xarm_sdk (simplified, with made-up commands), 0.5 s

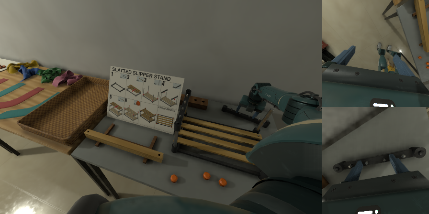R 404 -731 839, 13 -21 -97, -86 -51 0, 78. L 400 318 1144, 0 0 -100, 0 -100 0, 110. Base. Camera 105 -36 1407, 67 -32 -67, -43 -90 0
right.set_servo_cartesian([404.3, -731.3, 839.4, -179.7, -14.4, -59.5])
right.set_gripper_position(602)
left.set_servo_cartesian([399.5, 318.2, 1144.2, 180.0, 0.0, 0.1])
left.set_gripper_position(850)
base.move(0.0, 0.0, 0.0)

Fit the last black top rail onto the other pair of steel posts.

right.set_servo_cartesian([404.8, -732.1, 839.4, -179.7, -14.4, -60.1])
right.set_gripper_position(355)
left.set_servo_cartesian([399.4, 318.3, 1144.2, 180.0, 0.0, 0.1])
base.move(0.1, 0.0, 0.0)
